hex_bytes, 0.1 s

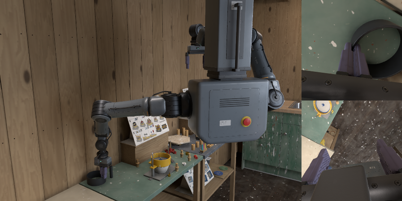R 269 81 1517, 0 100 0, 99 0 16, 94. L -303 728 1430, 0 100 0, -93 0 38, 4. Base. Camera 774, 0 18 98, 100 2 0

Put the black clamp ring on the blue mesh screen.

8008008008008008000007FF8007BA800800800FFF800800800
